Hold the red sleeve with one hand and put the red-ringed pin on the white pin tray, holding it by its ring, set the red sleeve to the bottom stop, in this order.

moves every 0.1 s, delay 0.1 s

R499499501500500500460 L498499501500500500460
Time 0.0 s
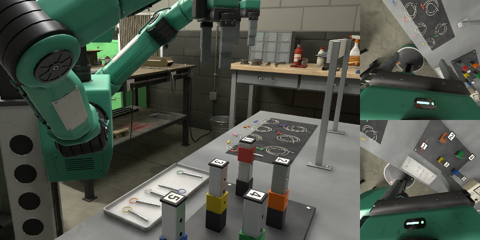C516 R521519402500600500520500402110e452505356 L554511496500600500520500402110e487498547

R501502500500502500460 L497503495497501499460
R504506499500506501460 L495510486493501498460
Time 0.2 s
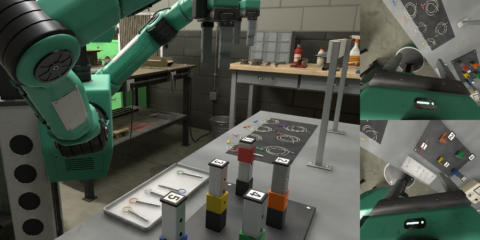C516 R521519402500600500520500402089e452505356 L553511496500600499520499402084e487498547

R508510499500509502477 L492519475488502497472
R511512498500511503500 L489526463482503496500
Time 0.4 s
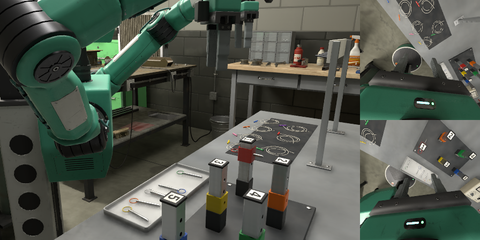C516 R522521402498600500515500401055e453505356 L552514492502600493519493402051e487498550

R513514498501513503500e504496504 L486529456479504495500e507508535
R514516497501515503500e500490508 L485530454478504495500e508511531
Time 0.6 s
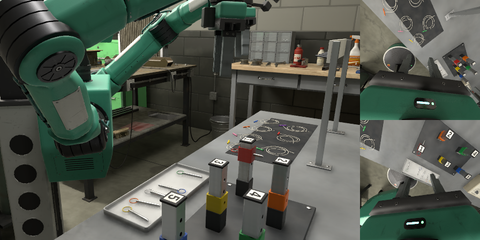C516 R525524401496600500506501400055e454505356 L550520483505598479516478404046e488499557

R514517497501516503500e502490509 L484530453477504495500e510516527
R515518497500517503500e507494507 L485530454477504495500e513521523
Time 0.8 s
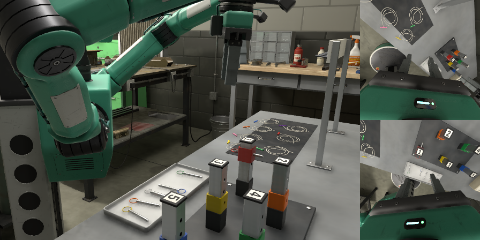C516 R528528400494600502494501400055e454503358 L547527473507593464512463408046e490500564

R516519497500517503500e510497504 L486529454477504495500e515524518
R515519497501516503500e511498503 L486529454477504495500e517526513
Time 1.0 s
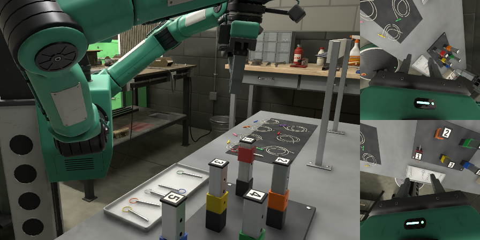C516 R532532399491600503481501402055e455501359 L544533463510585449508448415046e492504569

R514519497501516503500 L485528455477504495500e518528508
R514519497500516503500 L484528455477504495500
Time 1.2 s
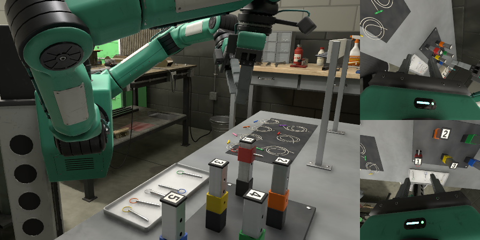C516 R535537399489599505469502405055e457501360 L541540453511575435503434425046e495509572

R511519498500514503500 L484528455477504494500
R507518499501512502500 L484528455478504494500
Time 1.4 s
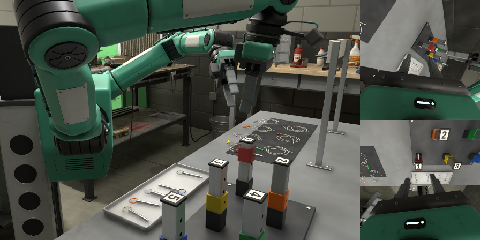C516 R539541398487599506458500409055e459500361 L538546443511563423499423437046e499515573

R504516500501509501500 L484526455478504495500
R502514501500507501500 L484525455478504495500e517533479
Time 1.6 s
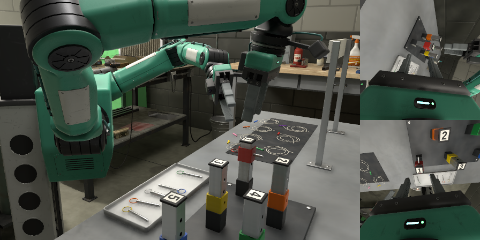C516 R540545398486599508451501413055e461501361 L535552433511550414494414450046e503522571

R500511502500505501500 L487524458480503495500
R498508502500503500500 L490519463484502496500
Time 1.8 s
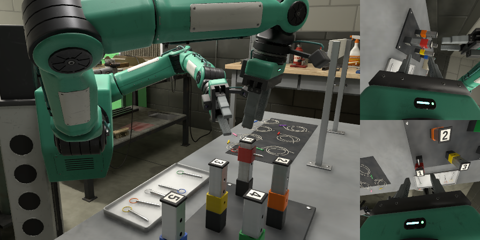C516 R541548398485599509446500416055e462502360 L532557424510535407490407464046e507529567

R497505501500502500500 L494512471489502497500
L498505480493501498500
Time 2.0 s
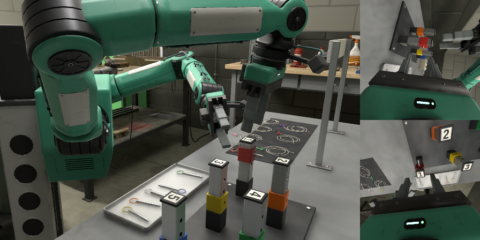C516 R540550398486598509445500416055e462502360 L530561416509525404487404474046e509534561

L499501489
R499498501 L499500496
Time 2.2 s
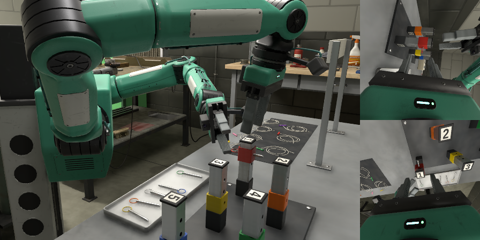C516 R540551398485598510444500417055e461502360 L531562412509521403486403478046e510539558

hold
hold
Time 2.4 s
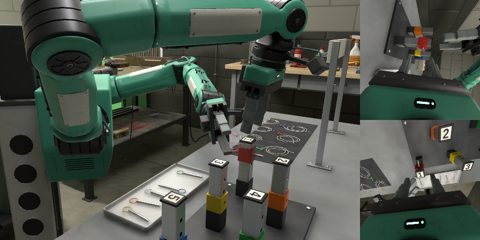C516 R540550398485598510444500417055e461502360 L531562412509521403486403478046e510539557

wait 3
R498498501 L498498501
L497498501
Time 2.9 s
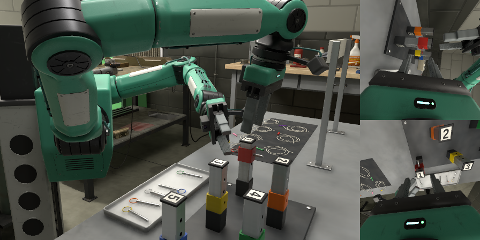C516 R540550398485598510444500417055e461502360 L531562412509521403486403478046e510539557

R498498501
R498498501
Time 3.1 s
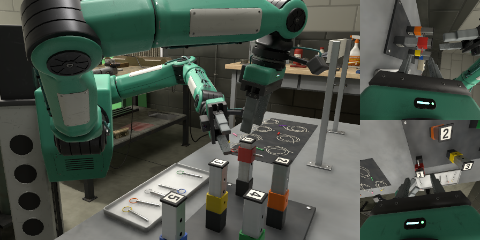C516 R540550398485598510444500417055e461502360 L530562412509521403486403478046e510538557

hold
L499499501500500500480
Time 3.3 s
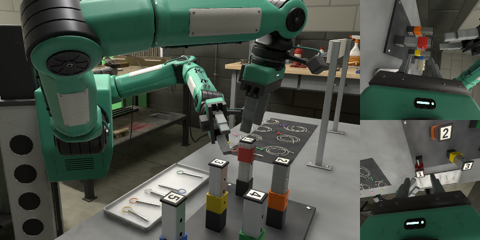C516 R540550398486598510445500417055e461502360 L530562412509521403486403478046e510538557

R499505501 L499499497
R499514501500499500500 L500499491
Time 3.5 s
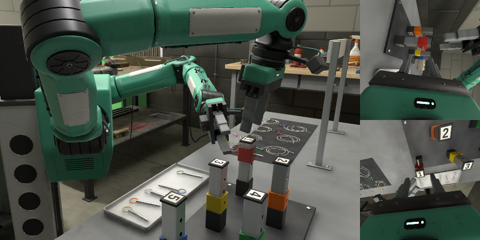C516 R540550398485598510445500417055e461502360 L530562412509521403486403478033e510538557

R498521500 L501500486
R497523501 L502499484
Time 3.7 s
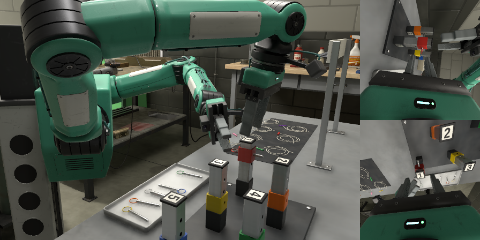C516 R540553398485598509445500416055e462504359 L531562410509521403486403478026e510539555

R497520502 L501499485499499499500
R496515502500500500460e501504498 L501500489
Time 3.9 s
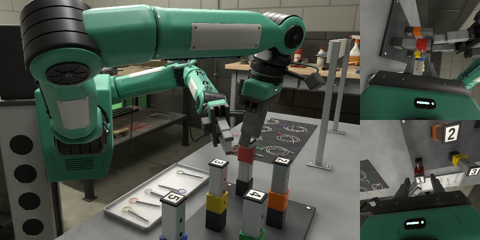C516 R540558398485598510445500416055e462506357 L531562406509521403486403478026e511541551

R497509502500500500460 L500501491
R498502502500500499460 L500500492
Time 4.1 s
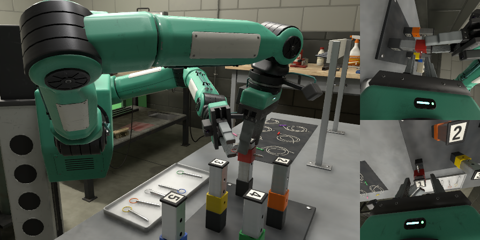C516 R539562398485598510445500416051e462507357 L532563403510520403485403479026e510540548

R499499501500500499470 L499500494
hold
